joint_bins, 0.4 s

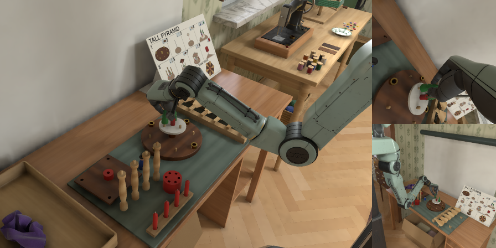R joints -23 12 104 -29 -80 3, 636 113 151, 10 -40 -91, 99 13 5, 1, tips 20 42 148, 21 71 150, 9 55 75, -13 51 67. Torso joints 703. Base. Camera 30 777 821, 48 -62 -62, -75 -66 8

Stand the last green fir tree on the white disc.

128 128 127 128 129 128 0 128 128 128 128 128 128 128 128 128 128 128 128 128 128 128 128
